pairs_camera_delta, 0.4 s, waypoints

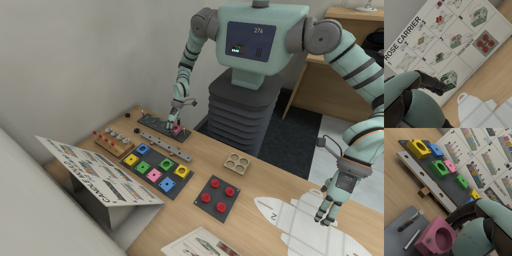R -89 2 917, 3 74 68, -56 57 -60, 45, tips 13 11 105, 18 68 105, 4 68 105. L 356 208 476, 3 74 68, 56 -58 60, 81, tips 13 10 103, 18 -89 104, 3 -89 105. Base. Camera 1467, -3 -74 -67

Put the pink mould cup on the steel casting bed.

R: position x=+7 y=-7 z=+9 rotation rx=+0.3 ry=+0.0 rz=-0.5 grip=-15 thumb thumb_x=+1 thumb_y=+13 thumb_z=-2 index index_x=-1 index_y=-8 index_z=-1 middle middle_x=+0 middle_y=-5 middle_z=-1 | L: position x=+0 y=+0 z=+0 | base forward=+0 left=+0 turn_left=+0.0
